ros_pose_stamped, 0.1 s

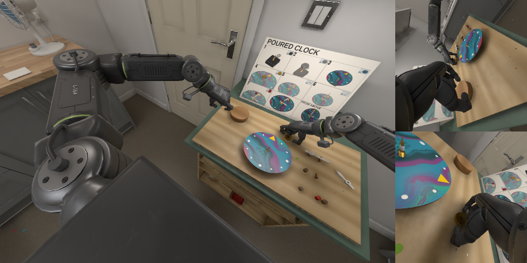R 612 -86 12, 0 0 -100, 34 94 0, 24, tips 13 14 90, 14 65 92, 5 37 62, -8 34 55, -18 33 50. L 493 203 121, 33 0 -95, -17 98 -6, 18, tips 14 -18 90, 14 -61 91, 5 -37 62, -8 -34 55, -18 -33 50. Base. Camera 114 44 502, 48 35 -80, 59 -81 0
right_pose: {position: {x: 0.6121, y: -0.0865, z: 0.0125}, orientation: {x: -0.173, y: -0.985, z: 0.000, w: 0.003}}
right_gripper: {position: 0.0244}
right_thumb: {thumb_x: 0.0130, thumb_y: 0.0139, thumb_z: 0.0904}
right_index: {index_x: 0.0135, index_y: 0.0651, index_z: 0.0917}
right_middle: {middle_x: 0.0050, middle_y: 0.0367, middle_z: 0.0620}
right_ring: {ring_x: -0.0080, ring_y: 0.0342, ring_z: 0.0549}
right_little: {little_x: -0.0180, little_y: 0.0329, little_z: 0.0497}
left_pose: {position: {x: 0.4927, y: 0.2033, z: 0.1209}, orientation: {x: -0.087, y: 0.982, z: -0.015, w: 0.164}}
left_gripper: {position: 0.0181}
left_thumb: {thumb_x: 0.0142, thumb_y: -0.0179, thumb_z: 0.0903}
left_index: {index_x: 0.0139, index_y: -0.0606, index_z: 0.0911}
left_middle: {middle_x: 0.0051, middle_y: -0.0367, middle_z: 0.0621}
left_ring: {ring_x: -0.0083, ring_y: -0.0339, ring_z: 0.0554}
left_little: {little_x: -0.0179, little_y: -0.0328, little_z: 0.0503}
base: {forward: 0.0000, left: 0.0000, turn_left: 0.000}

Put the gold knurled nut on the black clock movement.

right_pose: {position: {x: 0.6120, y: -0.0858, z: 0.0111}, orientation: {x: -0.173, y: -0.985, z: 0.000, w: 0.002}}
right_gripper: {position: 0.0183}
right_thumb: {thumb_x: 0.0140, thumb_y: 0.0180, thumb_z: 0.0904}
right_index: {index_x: 0.0135, index_y: 0.0602, index_z: 0.0918}
right_middle: {middle_x: 0.0050, middle_y: 0.0367, middle_z: 0.0621}
right_ring: {ring_x: -0.0080, ring_y: 0.0342, ring_z: 0.0550}
right_little: {little_x: -0.0178, little_y: 0.0329, little_z: 0.0497}
left_pose: {position: {x: 0.4928, y: 0.2035, z: 0.1208}, orientation: {x: -0.087, y: 0.982, z: -0.015, w: 0.164}}
left_gripper: {position: 0.0180}
left_thumb: {thumb_x: 0.0142, thumb_y: -0.0177, thumb_z: 0.0904}
left_index: {index_x: 0.0139, index_y: -0.0607, index_z: 0.0912}
left_middle: {middle_x: 0.0056, middle_y: -0.0367, middle_z: 0.0621}
left_ring: {ring_x: -0.0084, ring_y: -0.0333, ring_z: 0.0554}
left_little: {little_x: -0.0172, little_y: -0.0327, little_z: 0.0498}
base: {forward: 0.0000, left: 0.0001, turn_left: 0.000}
